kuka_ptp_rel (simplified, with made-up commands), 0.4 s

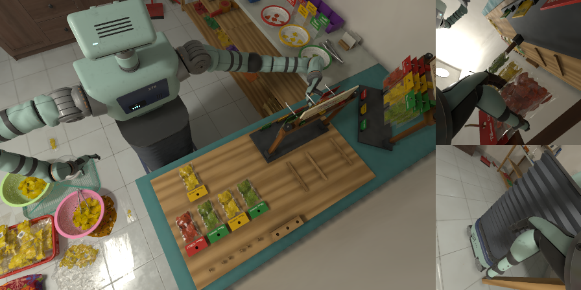R joints -20 99 -47 123 -75 35 38, 63 -378 696, 1 0 -100, -50 87 -1, 81, tips 13 -10 103, 18 89 104, 3 90 105. L joints 11 63 40 46 -86 111 -30, 438 657 976, 100 -1 -3, 1 100 1, 76, tips 13 7 104, 18 -83 105, 3 -81 105. Torso joints 203. Base. Camera 663 -43 1749, -33 24 -91, 51 86 4

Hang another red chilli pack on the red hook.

R: PTP_REL {A1 0.04, A2 0.00, A3 0.00, A4 0.00, A5 -0.03, A6 0.04, A7 0.05}
L: PTP_REL {A1 0.52, A2 0.28, A3 -0.70, A4 -1.38, A5 -0.10, A6 0.57, A7 -1.15}
L: GRIP(61.8)
L: SET_thumb({thumb_x 0.0, thumb_y 1.9, thumb_z 0.6})
L: SET_index({index_x -0.9, index_y -1.2, index_z 0.0})
